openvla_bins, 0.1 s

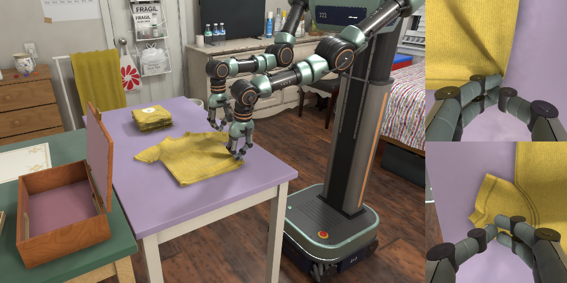R 30 -60 1239, 5 91 42, -88 24 -42, 0, tips 0 -7 143, 12 6 146, -12 7 146. L 93 50 1041, -2 84 54, 87 -25 42, 0, tips 0 -2 141, 12 -1 144, -12 -2 144. Base. Camera 563, -3 -89 -46

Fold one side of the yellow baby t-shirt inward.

128 128 128 128 128 128 0 128 126 129 128 131 129 128 130 129 128 128 128 128 128 128 0 128 128 128 128 128 128 128 128 128 128 128 128
